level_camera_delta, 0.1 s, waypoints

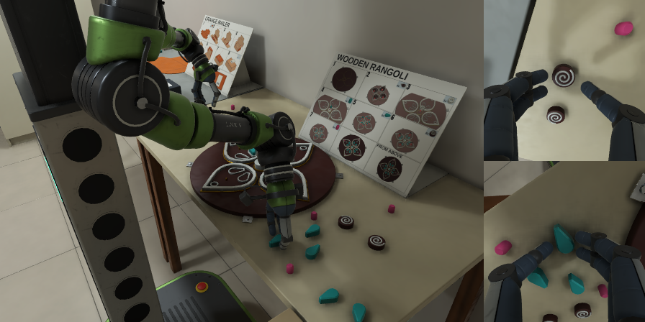R 59 576 595, 0 100 0, -18 0 98, 28, tips 0 -23 146, 12 22 147, -12 22 147. L -161 552 1324, 0 100 0, 82 0 -57, 42, tips 0 30 145, 12 -29 147, -12 -29 147. Base. Camera 598, -2 53 85, 100 5 0

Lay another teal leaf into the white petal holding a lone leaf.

R500501500500500500501t500500500i500500500m500500500 L500500500500501500501t500500500i500499500m500500500 B501501500
